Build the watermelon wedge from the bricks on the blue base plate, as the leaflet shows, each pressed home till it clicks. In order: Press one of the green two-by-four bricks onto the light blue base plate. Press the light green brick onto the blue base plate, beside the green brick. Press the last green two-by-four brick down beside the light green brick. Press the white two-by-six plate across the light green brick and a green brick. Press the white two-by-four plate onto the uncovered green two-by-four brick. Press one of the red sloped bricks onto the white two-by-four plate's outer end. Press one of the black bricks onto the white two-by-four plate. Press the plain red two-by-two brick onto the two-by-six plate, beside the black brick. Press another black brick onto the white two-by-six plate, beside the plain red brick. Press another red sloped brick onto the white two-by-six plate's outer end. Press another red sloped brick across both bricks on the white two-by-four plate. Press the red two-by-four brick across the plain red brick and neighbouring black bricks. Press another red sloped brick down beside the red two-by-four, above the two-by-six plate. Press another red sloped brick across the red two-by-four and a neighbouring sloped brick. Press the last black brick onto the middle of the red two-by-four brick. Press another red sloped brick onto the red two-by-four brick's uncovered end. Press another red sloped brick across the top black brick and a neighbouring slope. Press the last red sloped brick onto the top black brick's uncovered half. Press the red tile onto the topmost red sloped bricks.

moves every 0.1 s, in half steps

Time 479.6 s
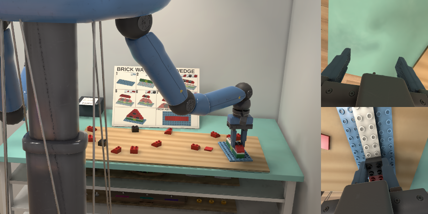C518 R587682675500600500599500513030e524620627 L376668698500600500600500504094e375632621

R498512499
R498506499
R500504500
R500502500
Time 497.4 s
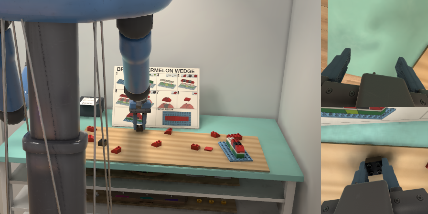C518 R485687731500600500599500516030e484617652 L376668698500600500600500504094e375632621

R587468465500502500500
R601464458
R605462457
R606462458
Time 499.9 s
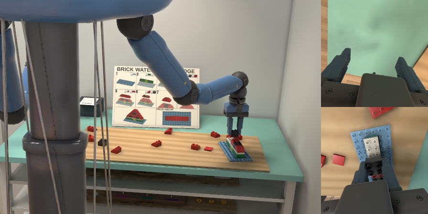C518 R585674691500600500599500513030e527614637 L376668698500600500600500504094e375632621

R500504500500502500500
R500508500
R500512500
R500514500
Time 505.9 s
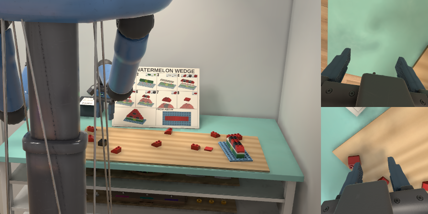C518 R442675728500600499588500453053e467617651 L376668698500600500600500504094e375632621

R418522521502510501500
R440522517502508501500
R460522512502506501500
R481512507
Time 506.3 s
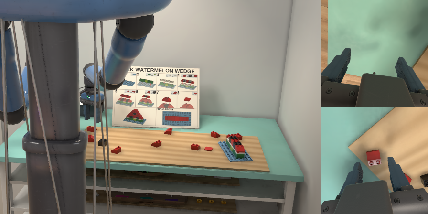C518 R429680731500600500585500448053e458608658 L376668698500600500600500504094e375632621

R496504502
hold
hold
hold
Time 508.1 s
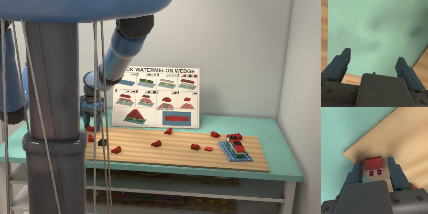C518 R430689731500600500585500448053e457604661 L376668698500600500600500504094e375632621

hold
R500500500500500500460
R500500500500500500469
hold
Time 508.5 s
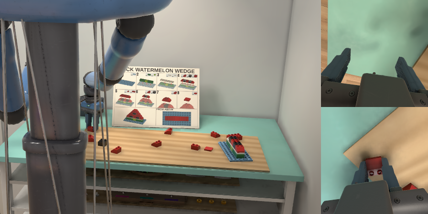C518 R430689731500600500585500448030e457604661 L376668698500600500600500504094e375632621

hold
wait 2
R517494496500498500500
R536488492500496500500
R557482486500494500500
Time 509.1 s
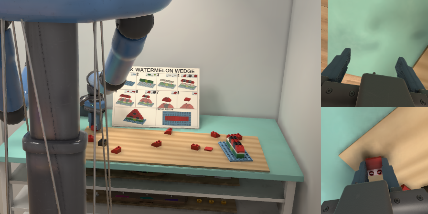C518 R435688730500600500587500450030e460609658 L376668698500600500600500504094e375632621

R574474483500490500500
R594468479498488499500
R609462476498486499500
R616460477498486499500
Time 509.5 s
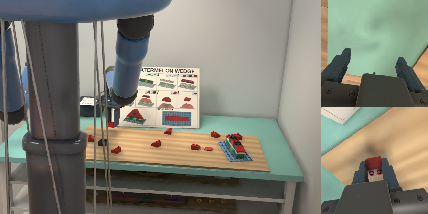C518 R456680725499600500591501458030e471620648 L376668698500600500600500504094e375632621

R617460476498486499500
R617466476498486499500
R617472476500486500500
R617478476500486500500
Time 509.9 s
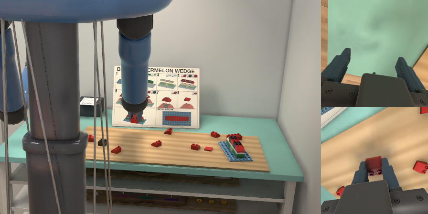C518 R482673720499600500595501468030e481625641 L376668698500600500600500504094e375632621

R617486476498486499500
R616492477498486499500
R616498477498486499500
R617500476500486497500
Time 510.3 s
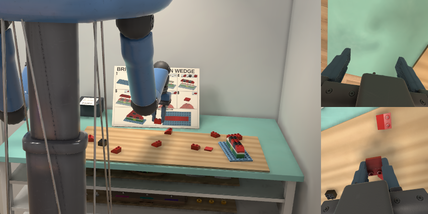C518 R508672715499600499598501479030e491626639 L376668698500600500600500504094e375632621

R617498476501486498500
R615498476501486498500
R615500476498486499500
R615500476498486499500
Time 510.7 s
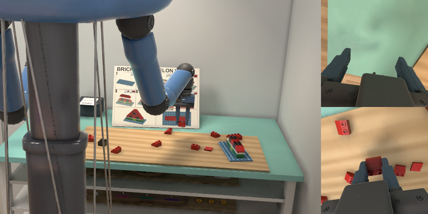C518 R534672710499600499600501490030e501625638 L376668698500600500600500504094e375632621

R615498479501486498500
R615498476501486498500
R615498476500486500500
R615502476498486499500
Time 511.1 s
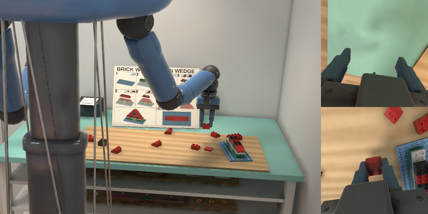C518 R560672705499600500600501501030e513620639 L376668698500600500600500504094e375632621

R613506477500486497500
R599506481501488498500
R581504484501490498500
R559506488501492498500
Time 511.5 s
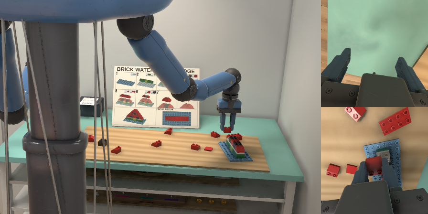C518 R581673700499600500599501510030e525612642 L376668698500600500600500504094e375632621

R540506490501494498500
R520502496
R506498500
hold
R500500500
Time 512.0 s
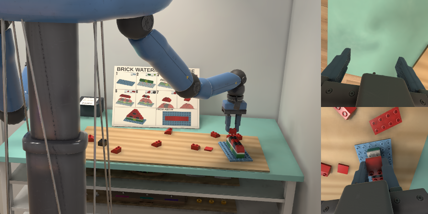C518 R585674700500600500599500512030e529609642 L376668698500600500600500504094e375632621

hold
hold
hold
R500504500
R500508500
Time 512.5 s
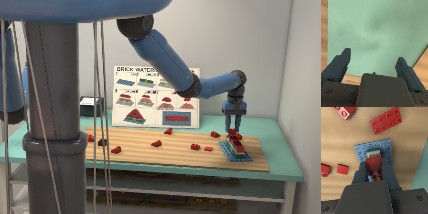C518 R585675699500600500599500512030e529609642 L376668698500600500600500504094e375632621

R498512499
R498514499
R498516499
R501514498
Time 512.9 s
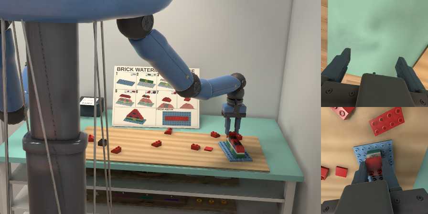C518 R584678699500600500599500512030e529609643 L376668698500600500600500504094e375632621

R500512497
R500512497
R500512500
R500510500
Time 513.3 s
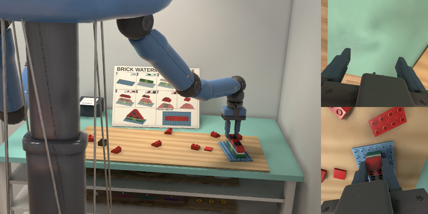C518 R585681699500600500599500512030e529608643 L376668698500600500600500504094e375632621

R500510500
R500516500
R500522500
R500522500
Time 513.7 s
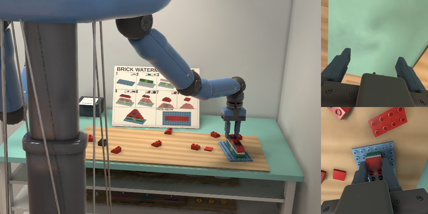C518 R585681699500600500599500512030e530607643 L376668698500600500600500504094e375632621

R500520500
hold
R500516500
R500510500
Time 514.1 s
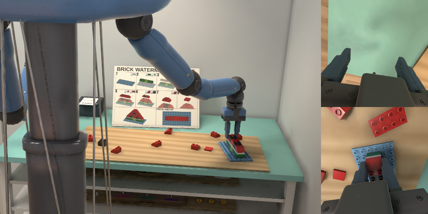C518 R585681699500600500599500512030e530607644 L376668698500600500600500504094e375632621

R500506500
R500502500
hold
hold
R498502499500500500523
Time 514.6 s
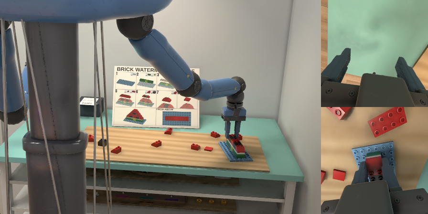C518 R585681699500600500599500512030e530608643 L376668698500600500600500504094e375632622

hold
hold
hold
hold
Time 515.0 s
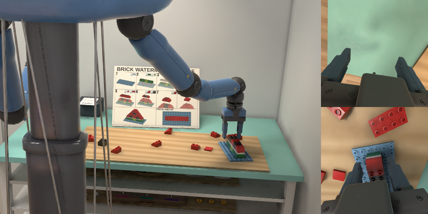C518 R584682699500600500599500512053e529608643 L376668698500600500600500504094e375632622

hold
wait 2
R500488500
R500474500
R500470500
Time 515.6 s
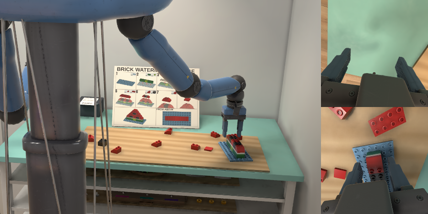C518 R585679699500600500599500512053e529609642 L376668698500600500600500504094e375632621

R497470500499502502500
R486470507499512502500
R471472515500524500500
R453484523500538500500
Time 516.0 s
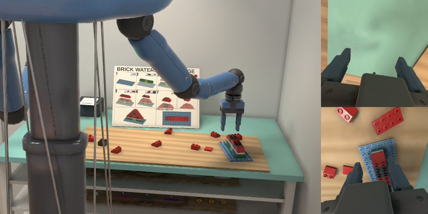C518 R581673701500600500600500503053e527610642 L376668698500600500600500504094e375632621

R437494529500552500500
R420500539500566500500
R407500546500576500500
R400500547500582500500
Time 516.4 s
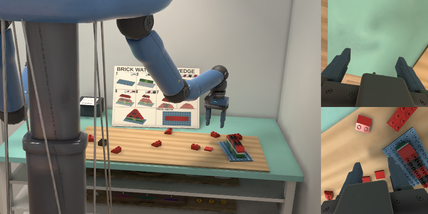C518 R564672709500600500589500455053e517615644 L376668698500600500600500504094e375632621

R400500547499584502500
R401500549500584503500
R400502547502584501500
R400510547500584500500
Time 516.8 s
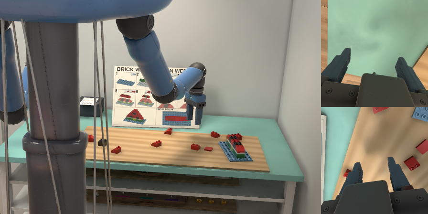C518 R542672720500600500545500410053e507617648 L376668698500600500600500504094e375632622

R402518547500582500500
R415522542502572501500
R430524534502560501500
R448522526502546501500
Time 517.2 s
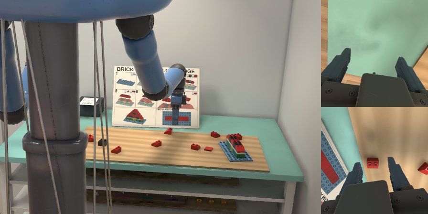C518 R522677729500600500491500400053e500615652 L376668698500600500600500504094e375632621

R463520518502532501500
R481512507500516500500
R496504502
R500500500
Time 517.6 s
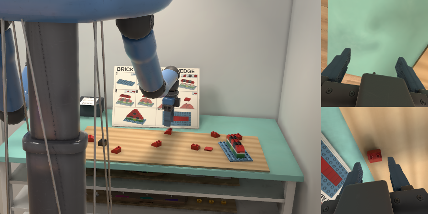C518 R517680731500600500476500403053e498614654 L376668698500600500600500504094e375632621

hold
hold
R500506500
R501514498
R500522497
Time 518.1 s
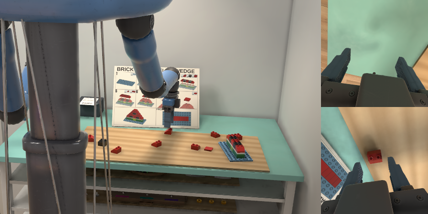C518 R517682731500600500476500403053e498614654 L376668698500600500600500504094e375632621

R498526499
R498526499500502500500
R500524500
R500520500
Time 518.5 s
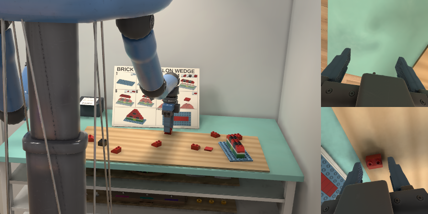C518 R517688731500600500475500403053e498613655 L376668698500600500600500504094e375632621

R500512500
R500506500
hold
hold
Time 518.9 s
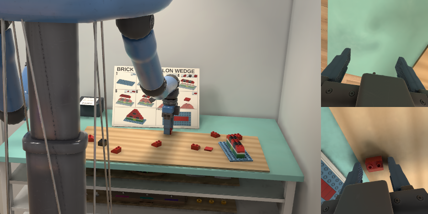C518 R517690731500600500475500403053e498613656 L376668698500600500600500504094e375632621

R501498498502500501460
R501500498500500500460
R500500500500500500460
hold
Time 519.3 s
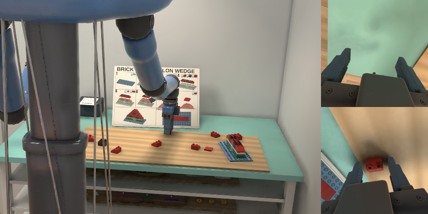C518 R517690731500600500475500403049e498613655 L376668698500600500600500504094e375632621

R500500500500500500460
R501500498500500500465
hold
hold
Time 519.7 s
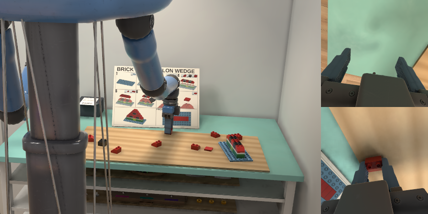C518 R517690731499600500476500403030e498613655 L376668698500600500600500504094e375632621

hold
hold
R512494489500490500500
R527486476500478500500
R544480462500466500500
